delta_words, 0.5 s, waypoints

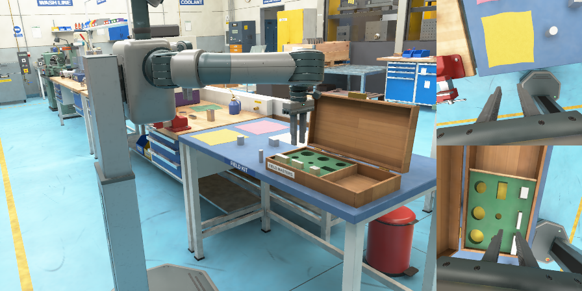R 299 429 1390, 0 100 -1, -84 -1 -54, 33. L -181 318 1922, 0 100 0, 54 0 -84, 41. Base. Camera 566, -2 30 96, 100 5 0

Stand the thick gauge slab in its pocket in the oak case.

R left 59 down 4 away 179 tipaway 0 L right 0 B500500500
